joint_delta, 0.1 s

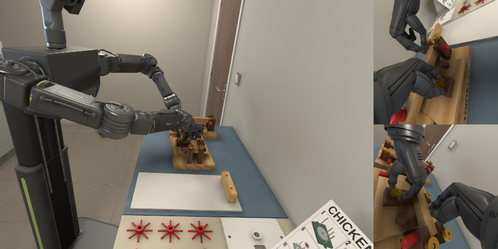R joints 72 -7 -93 54 82 -27 -7, 557 233 994, 10 24 -97, 38 88 26, 0, tips 11 30 101, 18 35 103, 4 37 103, -8 34 53, -17 33 48. L joints 88 70 -119 111 51 -28 39, 483 283 948, 0 0 -100, -91 42 0, 17, tips 12 -22 105, 21 -53 106, 5 -51 105, -8 -34 51, -17 -33 46. Torso joints 833. Base. Camera 672 -680 1469, -16 90 -41, 97 21 10

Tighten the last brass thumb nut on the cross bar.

R500501499502498501502500t501499501i501503501m501502501r500500498l500500498 L498502502506492496507485t502488497i499507498m500504499r500500498l500500499 B500500500
